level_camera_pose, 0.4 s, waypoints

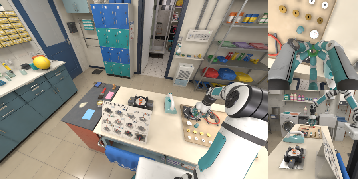R 526 674 442, 0 100 -1, -60 0 80, 24, tips 0 -20 146, 18 -5 146, 11 15 146, -12 17 146, -19 -6 146. Base. Head 15 41. Camera 861, 0 66 75, 100 0 0
R631669361500600499440500580024t500500500i500500500m500500500r500500500l500500500 B500500500 E500500

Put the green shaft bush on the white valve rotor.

R599666379500600499441501581009t500510495i487507493m493489493r508487492l515505492
